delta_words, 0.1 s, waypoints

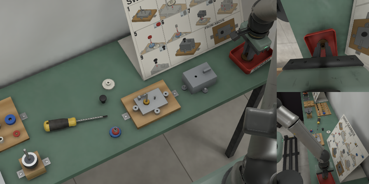R 393 1297 913, 0 100 0, -48 0 88, 14. Camera 1331, 1 86 50, 100 -1 0

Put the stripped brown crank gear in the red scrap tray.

R left 1 down 10 near 1 tipaway 0 close 5
